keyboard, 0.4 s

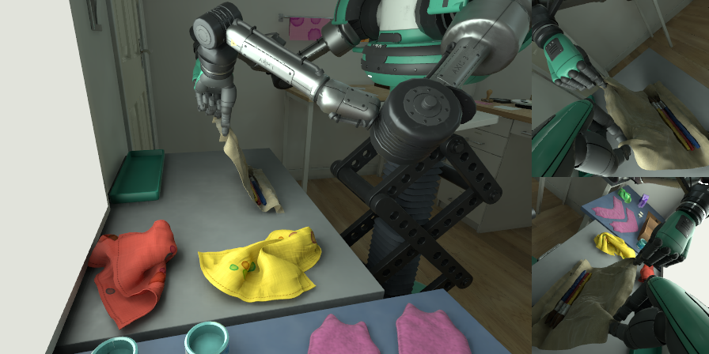R -120 175 829, 0 100 0, 23 0 -97, 0, tips 15 40 125, 16 53 126, 6 45 62, -10 43 56, -22 42 51. L -83 176 671, 0 100 0, 22 0 -98, 0, tips 15 -40 123, 17 -55 124, 6 -44 63, -10 -43 56, -22 -42 51. Base. Camera 1089, 1 39 92, 100 -2 0

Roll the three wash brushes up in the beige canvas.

R> a8 f7 j1 L> a7 f7 s1 j1
